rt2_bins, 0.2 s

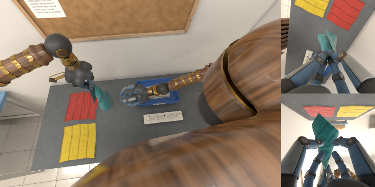R 451 -84 1078, 36 88 -31, -57 47 67, 40, tips 0 -30 179, 30 0 179, 0 30 178, -30 0 179. L 521 70 1264, 0 1 -100, 68 73 0, 2, tips 0 10 182, 9 0 183, 2 -11 184, -10 2 184. Base. Head -28 64. Camera 92 -30 1861, 38 -20 -90, -46 -89 0

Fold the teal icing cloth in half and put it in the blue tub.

0 128 128 128 128 128 128 202 128 128 128 128 128 128 128 128 128 128 128 128 128 122 126 128 128 156 255 128 128 128 128 128 128 128 128 128 128 128 128 128 128 128 128 128
